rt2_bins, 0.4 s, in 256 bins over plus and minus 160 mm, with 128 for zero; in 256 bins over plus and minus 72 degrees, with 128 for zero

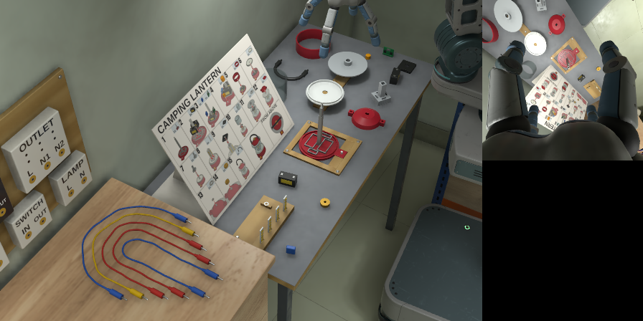R 489 157 362, 0 0 -100, 0 100 0, 160, tips 0 -93 158, 93 0 158, 0 93 158, -93 0 158. Base. Camera 31 1467 1370, 34 -60 -73, -88 -47 -3

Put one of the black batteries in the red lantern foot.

0 128 128 128 128 128 128 0 128 128 128 128 128 128 128 128 128 128 128 128 152 131 152
